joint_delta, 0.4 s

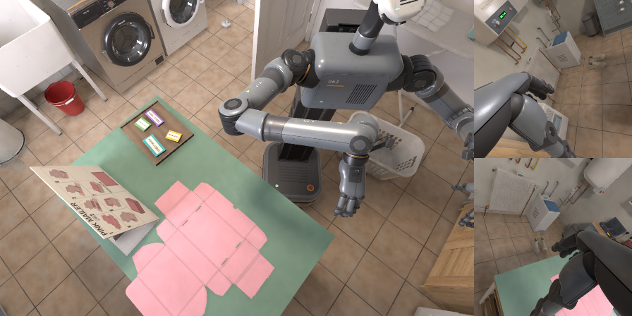R joints 81 58 -50 112 -112 94 -114, 504 -43 372, 0 0 -100, 100 0 0, 96, tips 17 -13 122, 29 106 123, 6 107 125, -18 107 121. L joints 9 56 12 133 54 -96 31, 498 347 314, 0 0 -100, -100 0 0, 96, tips 17 13 122, 29 -106 123, 6 -107 125, -18 -107 121. Torso joints 756. Base. Camera 757 -349 1124, -42 -4 -91, -7 100 -1

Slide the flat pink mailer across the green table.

R500502501503501500501500 L499500501503500499501500 B548495366
